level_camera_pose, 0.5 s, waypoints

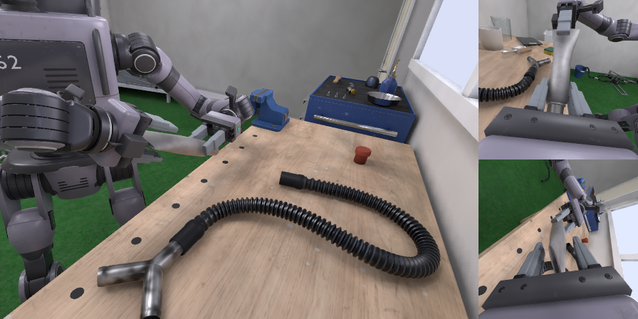R -133 219 439, 45 45 77, 44 -86 25, 56. L -74 272 538, -48 20 -85, -87 0 49, 39. Camera 389, 4 49 87, 100 -8 0
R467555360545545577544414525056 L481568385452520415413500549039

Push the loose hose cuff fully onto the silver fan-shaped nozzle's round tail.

R469557364545545577543413525016 L481568385452520415413501549029
